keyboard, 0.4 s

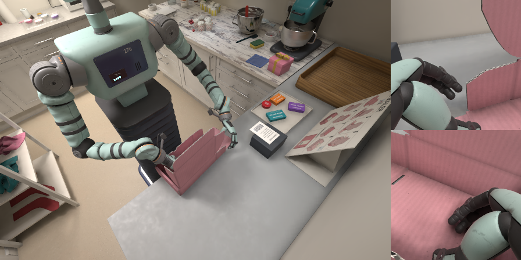R -117 756 384, 30 86 41, 68 10 -72, 34, tips 13 15 104, 18 63 105, 3 60 104. L 90 743 473, -35 73 -58, -75 15 64, 44, tips 12 -11 105, 18 -67 105, 3 -68 105. Base. Camera 1676, -6 79 60, 100 7 0

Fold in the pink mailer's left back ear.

R> s1 z10 middle 1 2 0 L> a61 f3 s1
